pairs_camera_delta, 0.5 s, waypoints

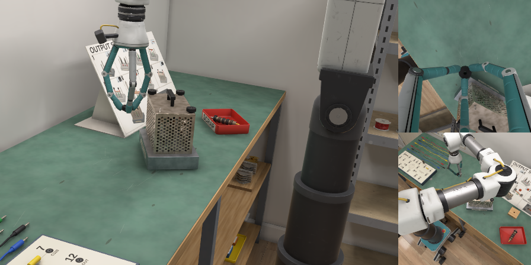R -168 -61 1105, -9 93 36, -27 -37 89, 19, tips 0 -16 197, 15 7 199, -14 8 198. Base. Camera 560, 9 -93 -36

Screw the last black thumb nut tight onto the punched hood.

position x=+49 y=-44 z=+67 rotation rx=+6.0 ry=-58.1 rz=-22.4 grip=-15 thumb thumb_x=+0 thumb_y=+12 thumb_z=-4 index index_x=-20 index_y=-10 index_z=-7 middle middle_x=+19 middle_y=-8 middle_z=-7 | base forward=+0 left=+1 turn_left=+0.0
